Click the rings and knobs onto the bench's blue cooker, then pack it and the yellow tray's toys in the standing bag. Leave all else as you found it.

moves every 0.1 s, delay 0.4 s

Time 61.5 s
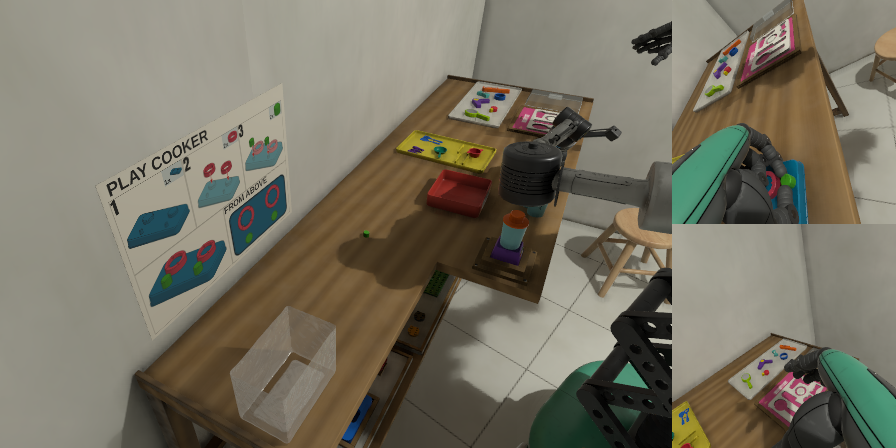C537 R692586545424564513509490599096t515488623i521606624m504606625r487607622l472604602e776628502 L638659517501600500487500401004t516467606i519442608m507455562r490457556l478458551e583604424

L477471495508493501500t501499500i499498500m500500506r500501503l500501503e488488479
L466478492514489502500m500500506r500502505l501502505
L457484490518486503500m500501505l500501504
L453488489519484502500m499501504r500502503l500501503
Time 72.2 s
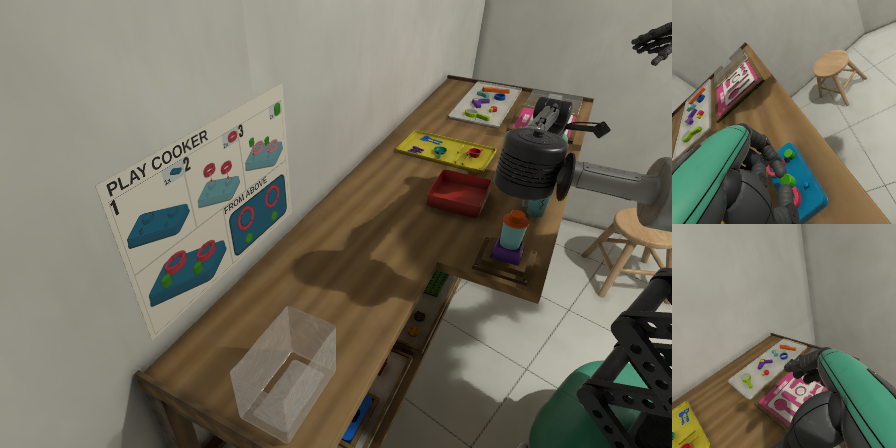C537 R692586545424564513509490599096t515488623i521606624m504606625r487607622l472604602e776628502 L632651505500600500446500416002t518466606i519443608m507455563r490457556l478458551e577594413

hold
L500501500
L500503500
L501504499
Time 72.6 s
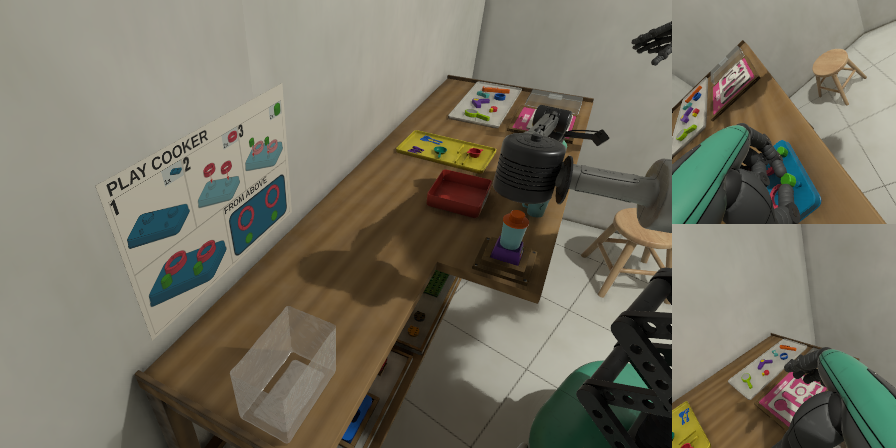C537 R692586545424564513509490599096t515488623i521606624m504606625r487607622l472604602e776628502 L632653505500600500446500416002t518466606i519443608m507456565r490458558l479459553e577594413

L501503499
L501503499e500498501
L501504500
L501504500
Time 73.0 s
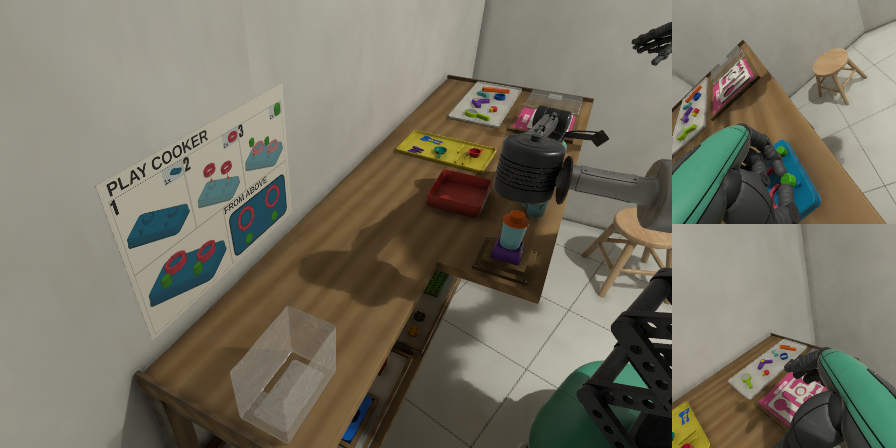C537 R692586545424564513509490599096t515488623i521606624m504606625r487607622l472604602e776628502 L632654505500600500446500416002t518466606i519443608m507456566r490458558l479459553e577595413

L500503501
L499503502
L499503502
L500503501
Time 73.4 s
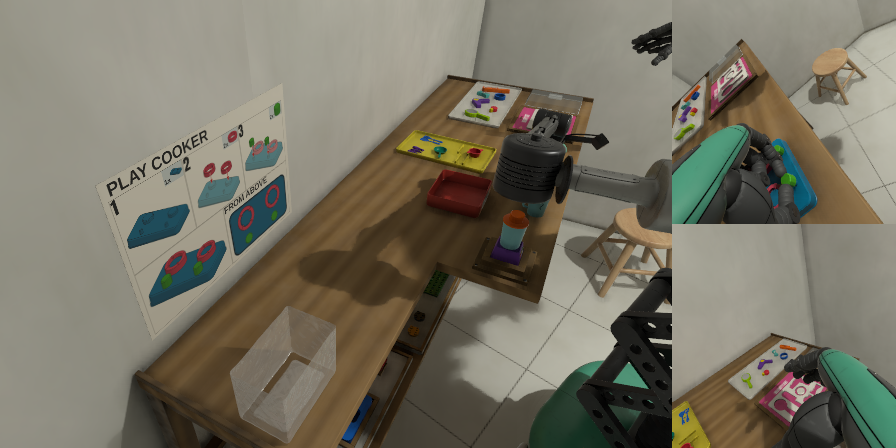C537 R692586545424564513509490599096t515488623i521606624m504606625r487607622l472604602e776628502 L633656504500600500446500416002t518466606i519443608m507456566r490458558l479459553e577595413

L500504501
L500504500
L500504500
L500504500
